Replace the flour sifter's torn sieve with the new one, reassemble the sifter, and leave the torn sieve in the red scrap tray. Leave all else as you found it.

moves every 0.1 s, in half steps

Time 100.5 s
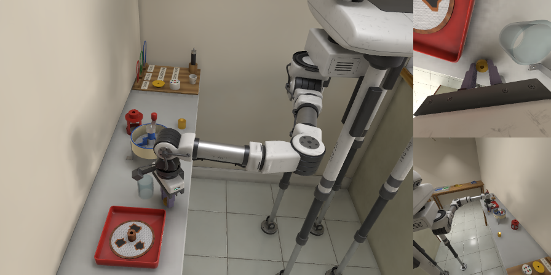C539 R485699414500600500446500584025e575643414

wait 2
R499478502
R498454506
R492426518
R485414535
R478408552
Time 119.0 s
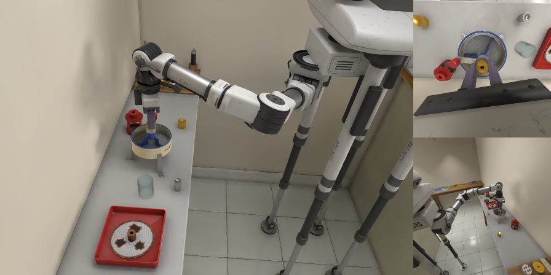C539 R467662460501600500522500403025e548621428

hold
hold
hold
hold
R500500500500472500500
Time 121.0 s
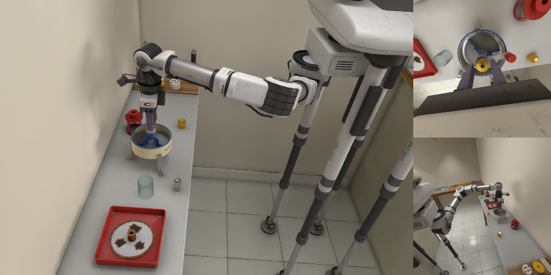C539 R467662460500600500489500599036e552609430

R500500500500380500500e497498501
R500500500498378499500e498502499
R500500500498378499500
R500502500501380498500e497502501
R500500500500380500500e498504499
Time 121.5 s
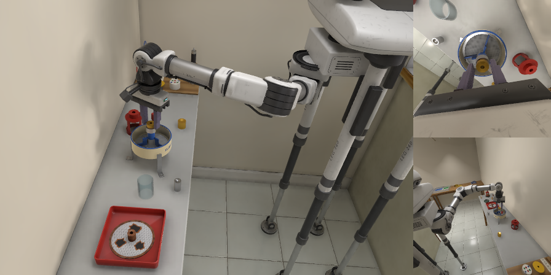C539 R467662460500600500408500540036e551609430

R500500500500380500500
R500500500500408500500
R500500500501454498500
hold
R500500500500500500480
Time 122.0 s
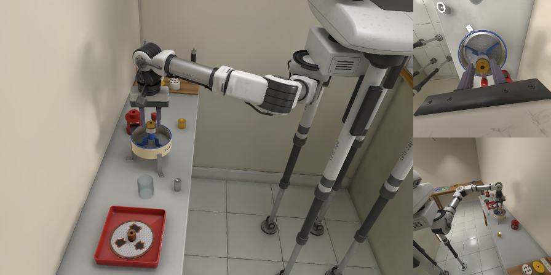C539 R467662460500600500401500489036e551608431

hold
hold
R500500500500500500500
hold
hold
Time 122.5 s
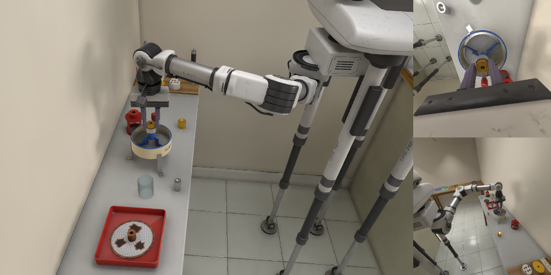C539 R467662460500600500401500489026e552608431

R500500500
hold
hold
R500500500500528500500
R500500500500574500500
R502500501500608500500
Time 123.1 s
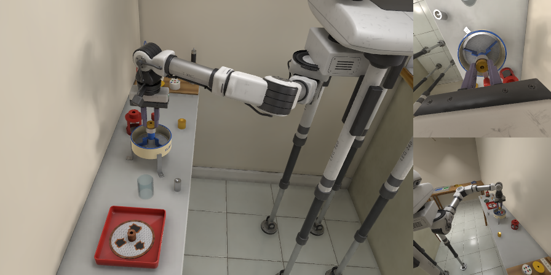C539 R467662460500600500401500511025e551610430

R503500499500620500500
R503500499500620500500
R503500499501620503500
R503500499501620503500
R503500499502620501500
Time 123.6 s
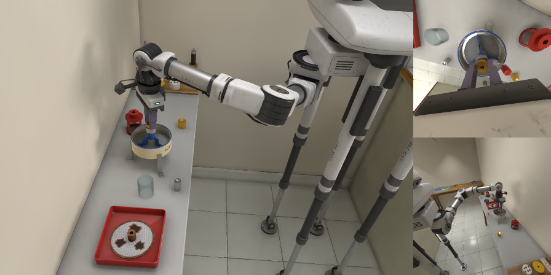C539 R467662460499600500459500591025e550616428

R503500499500620500500
R503500499500622500500
R503500499500622500500
R503500499500620500500
R503500499502620501500e499510497
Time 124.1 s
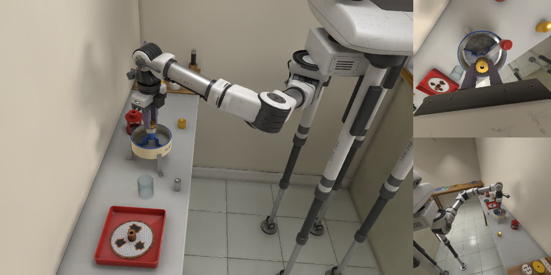C539 R467662460500600500558500581025e549621428

R503500499502620501500e503498499
R503500497500620500500
R503500497500620500500
R503500497500620500500e500500500
R502500496499620502500e504486502
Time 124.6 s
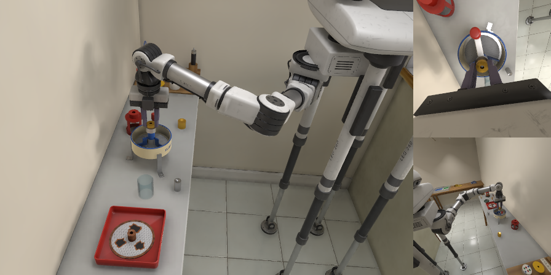C539 R467662461500600501600500491025e548622428

R502500496499622502500
R502500496499622502500
R501500498499620502500e498506499
R501500498499620502500e504490500
R501500498500592500500
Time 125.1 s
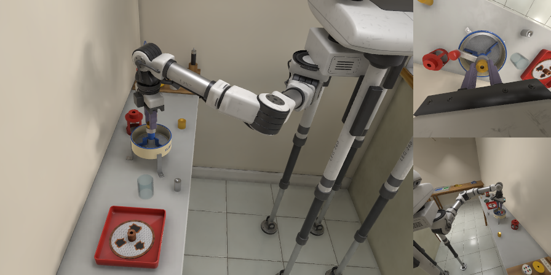C539 R467663460501600500542500409025e548621428

R501500498500546500500
hold
hold
R501500498500500500511
hold
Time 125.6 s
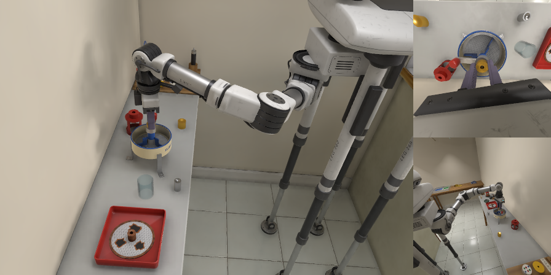C539 R467663460501600500522500402025e548621428

hold
hold
R500500500500488500500
R500500500500448500500e504486502
R500500500500408500500
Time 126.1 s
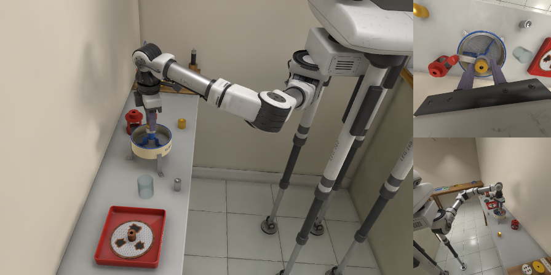C539 R467663460501600500543500410036e549620428

R500500500500386500500
R500500500500380500500
R500500500500378500500
R500500500501378498500
R500500500501380498500
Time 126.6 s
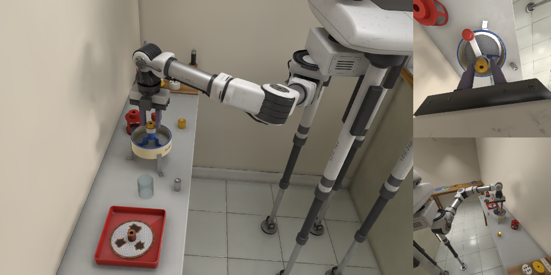C539 R467663460500600501600500491036e550614429

R500500500500380500500
R500500500500380500500
R500500500500380500500e503488503
R500500500501380498500e499496502
R499500502501380498500
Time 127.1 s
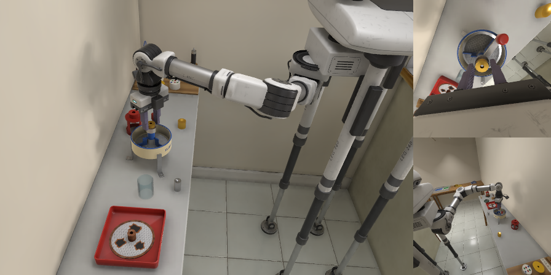C539 R467663460500600501558499582036e551610430

R500498500500380500500e498502499
R500498500498380499500
R500502500500378500500e502496501
R500500500500378500500e500500500
R500500500500380500500e498504499
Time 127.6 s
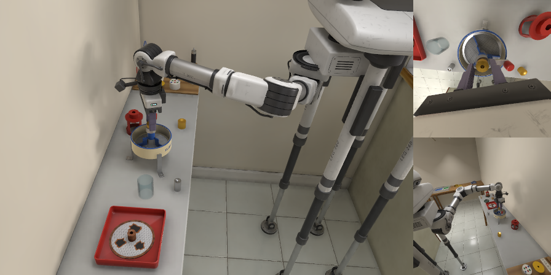C539 R467663460499600500458500591036e552609430

R500500500501380498500e497500501
R500500500501380498500e496504500
R500500500501380498500
R500500500498380499500e498504499
R500500500498390499500e498506499
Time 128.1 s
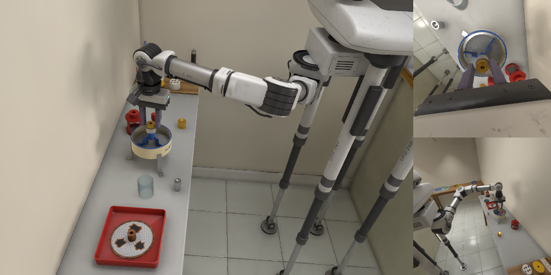C539 R467662460500600499400500510036e551609430

R500500500500430500500
R500500500500472500500
hold
R500500500500500500480
hold
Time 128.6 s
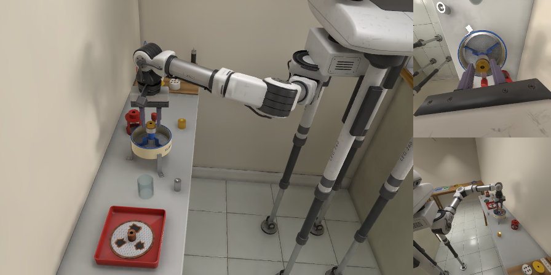C539 R467663460500600499401499489035e551610430

hold
hold
R502500501500512500500
R502500501500552500500
R502500501500592500500
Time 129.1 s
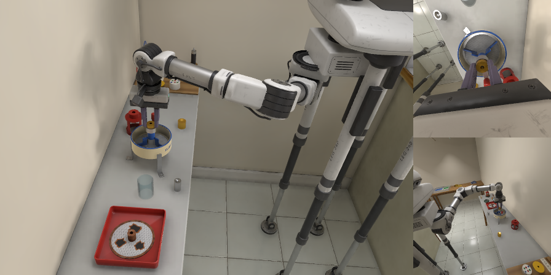C539 R467663460499600499401500511025e551611430

R502500501500616500500
R502500501500622500500
R502500501500622500500
R502500501500622500500
R503500499502622501500
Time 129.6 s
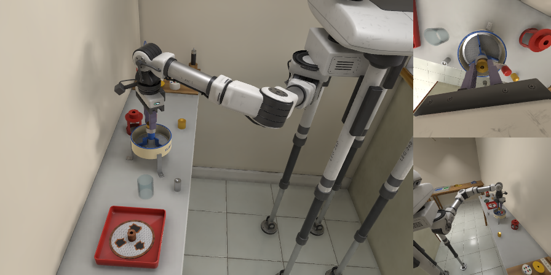C539 R467663460500600499458500591025e550617428

R503500499502622501500
R503500499502622501500
R503500499502622501500
R503500499500622500500
R503500499500622500500e503498499
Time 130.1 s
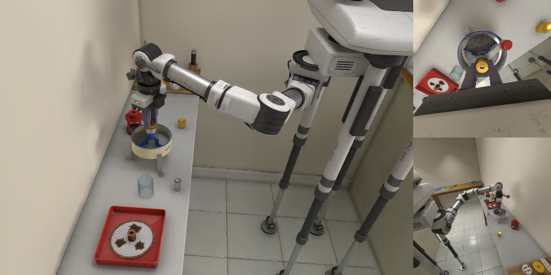C539 R467663460500600500558500582025e549622428

R503500499502622501500
R503500497500622500500
R503500497500622500500
R503500497500622500500e504488502
R502500496500622500500
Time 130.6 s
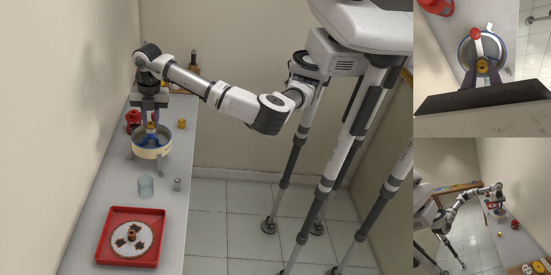C539 R467663461500600501600500491025e548622428

R502500496499622502500
R502500496499622502500
R502500496499622502500e504490500
R502500496499622502500e506482501
R501500498499610502500
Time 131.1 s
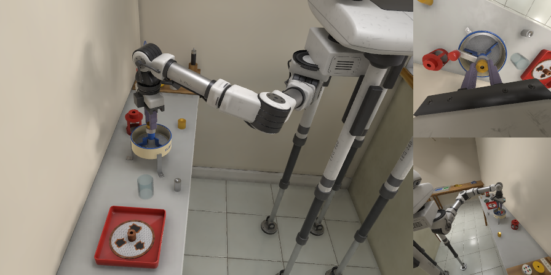C539 R467663460500600500542500409025e549621428

R501500498500570500500
hold
R501500498500506500500
hold
hold
R501500498500500500511
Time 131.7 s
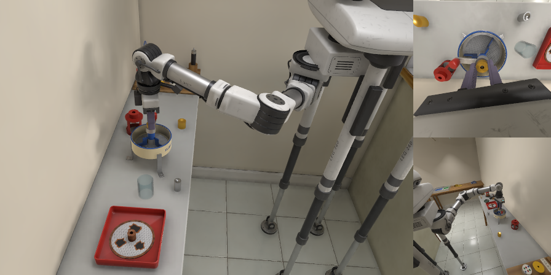C539 R467663460501600500522500402025e548621428

hold
hold
hold
hold
R500500500500470500500
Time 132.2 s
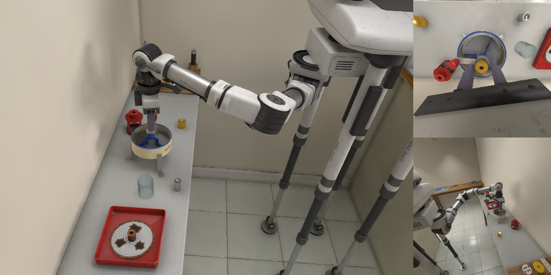C539 R467663460501600500523500403036e549621428

R500500500500426500500
R500500500500392500500
R499500502500382500500
R500500500501380498500
R500500500501380498500
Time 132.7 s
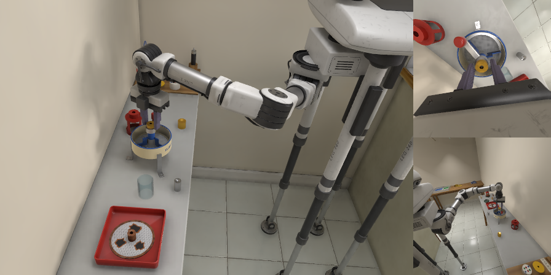C539 R467663460501600500592500461036e550617428

R500500500500378500500
R500500500500378500500
R500500500500380500500
R500500500501380498500
R500500500501380498500
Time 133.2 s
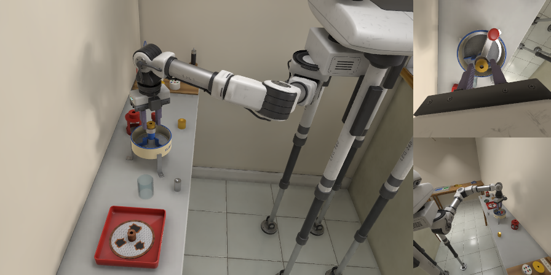C539 R467663460500600501580500560036e551612429

R500500500500380500500e503488503
R500500500500380500500e502496501
R500500500500380500500
R500500500501380498500e498502499
R500500500499380497500
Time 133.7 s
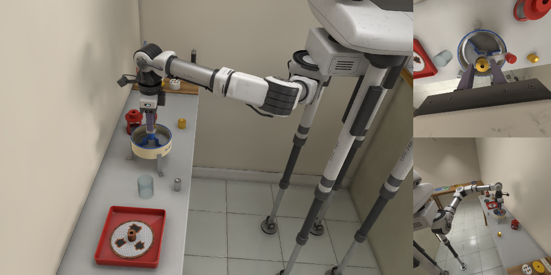C539 R467663460499600500489499599036e552609430

R498502499501378498500e496506498
R500498500498378499500e498506499
R500500500500380500500
R500500500500380500500e498504499
R500500500500380500500e498502499
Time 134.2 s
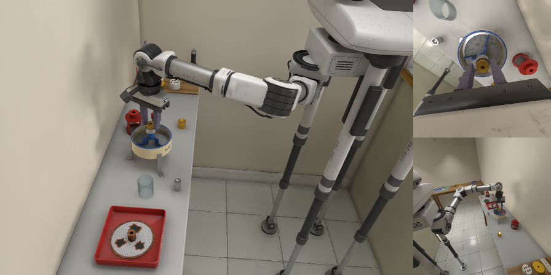C539 R467663460499600500408499540036e552610430

R500500500501380498500
R500500500501408498500
R500498500500452500500
hold
R500500500500500500480
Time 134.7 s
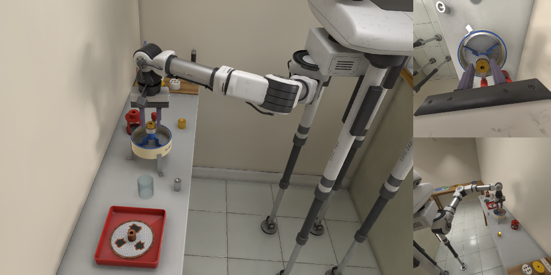C539 R467663460499600500401499488036e552608431

hold
hold
hold
hold
hold
hold
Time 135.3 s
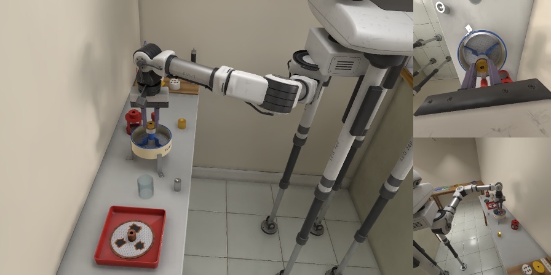C539 R467663460499600500401499489025e552608431

R500500500500530500500
R500500500500574500500
R502500501500608500500
R503500499500618500500
R503500499499620502500
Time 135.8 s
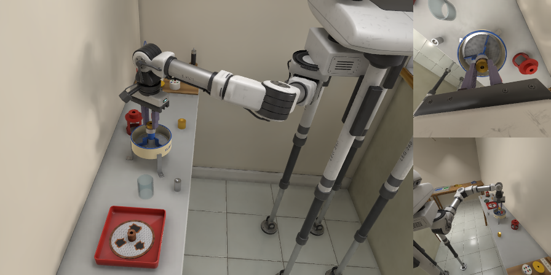C539 R467663460500600500419500559025e551612429

R503500499499620502500
R503500499500620500500
R503500499500620500500
R503500499502622501500
R503500499502622501500
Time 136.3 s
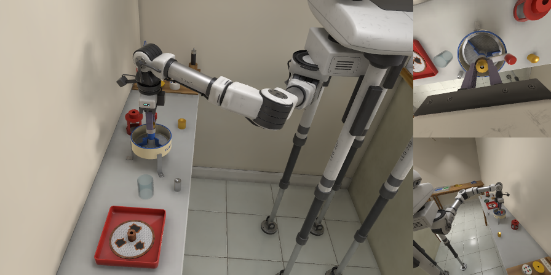C539 R467663460499600500510500599025e550618428

R503500499500620500500
R503500499500620500500
R503500499500620500500
R503500499500620500500e500500500
R503500497502620501500e503496499
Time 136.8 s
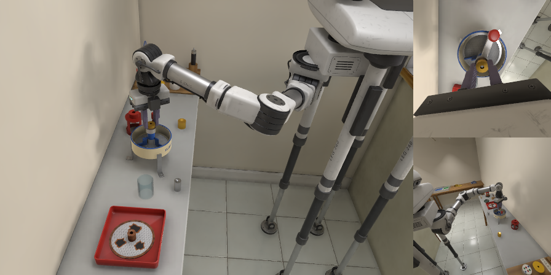C539 R467663460500600500591500541025e549621428

R503500497502620501500
R502500496500620500500
R501500498500622500500e501492503
R501502498499620502500e504486502
R502502496499620502500
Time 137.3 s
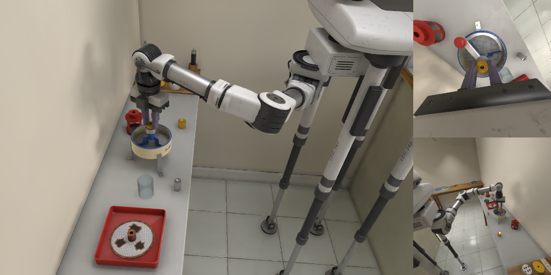C539 R467663460500600500582500442025e549621428

R502502496499620502500
R501502498499620502500
R501500498499592502500
R501500498500548500500
hold
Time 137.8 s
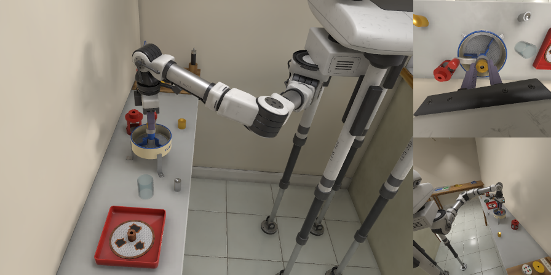C539 R467663460501600500522500402025e548623428

hold
R501500498500498500511
hold
hold
hold
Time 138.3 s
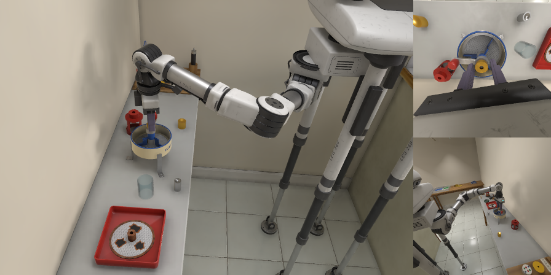C539 R467663460501600500522500402036e548624428

hold
R500500500500472500500e507472503
R500500500500430500500e511456505
R500500500500398500500
R500500500500388500500
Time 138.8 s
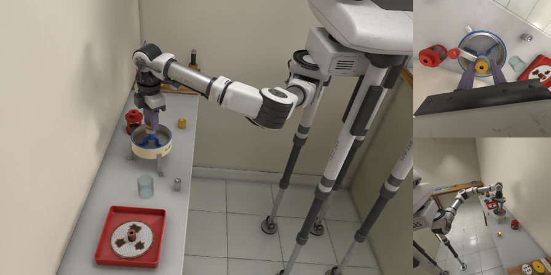C539 R467663460500600500566500425036e549617428

R500502500501388498500
R500500500501388498500e504490502
R500500500500388500500
R500500500500386500500
R500500500500386500500
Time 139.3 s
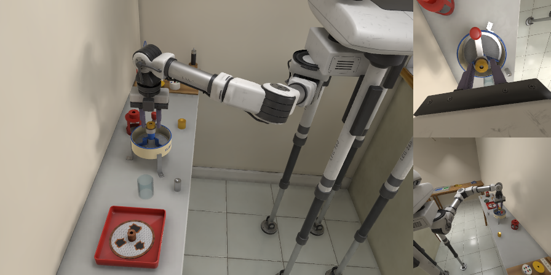C539 R467663460500600500599500513036e551614429

R500498500500386500500
R500500500501388498500
R500500500501388498500e502488505
R500500500501388498500
R500500500498386499500e499508497
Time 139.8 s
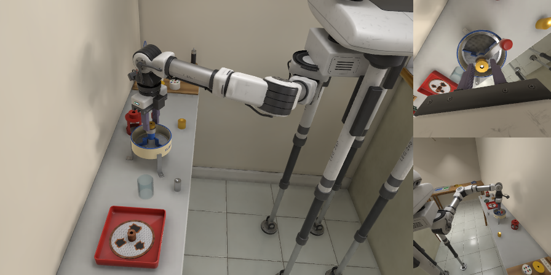C539 R467663460500600501545499589036e552609430

R500498500498386499500
R499502502500386500500e501502498
R500500500500388500500e499506497
R500500500500388500500
R500500500501388498500e501494503
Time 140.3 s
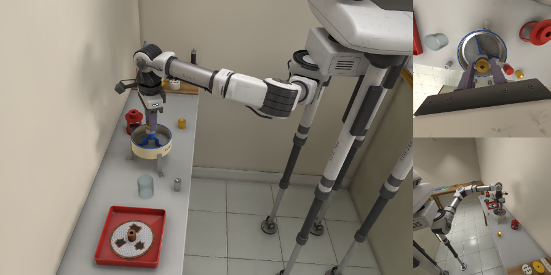C539 R467663460499600500450500587036e552610430

R500500500501386498500e498506499
R500500500500414500500
R500500500498456499500
hold
R500500500500500500480
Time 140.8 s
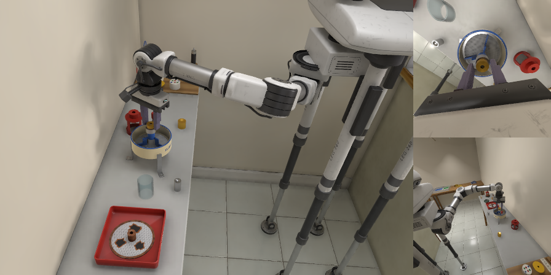C539 R467663460500600499415500553036e551610430

hold
hold
R500500500500500500500
hold
hold
